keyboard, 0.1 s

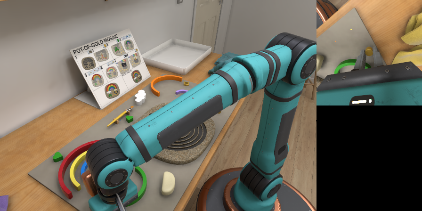R -96 603 332, 0 100 -1, -75 -1 -66, 22. Camera 645, 1 57 82, 100 -2 0

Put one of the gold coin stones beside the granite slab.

> d1 r8 w23 x22
